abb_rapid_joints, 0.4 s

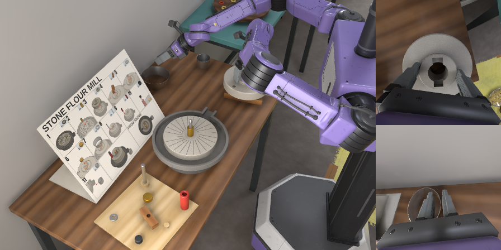R joints 93 41 70 78 46 38 62, 743 -223 71, 76 12 -64, -5 -97 -24, 22. L joints 109 -10 75 87 82 79 22, 385 -181 91, 11 -12 -99, -75 -66 0, 90. Torso joints 622. Camera 358 1040 1065, 14 -67 -72, -98 -21 0
T_ROB_R: MoveAbsJ [93.1,40.6,70.3,78.2,46.4,38.3,61.8], vmax, fine, tool0;
T_ROB_R: g_MoveTo 21.8;
T_ROB_L: MoveAbsJ [109.4,-9.8,74.5,86.6,82.1,78.6,22.3], vmax, fine, tool0;
T_ROB_L: g_MoveTo 89.7;
Set_torso [622.1];

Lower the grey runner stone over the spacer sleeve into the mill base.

T_ROB_R: MoveAbsJ [93.2,40.8,70.3,78.7,45.8,38.5,62.3], vmax, fine, tool0;
T_ROB_L: MoveAbsJ [110.7,-9.1,75.5,87.7,82.3,79.4,22.4], vmax, fine, tool0;
T_ROB_L: g_MoveTo 79.7;
Set_torso [623.0];
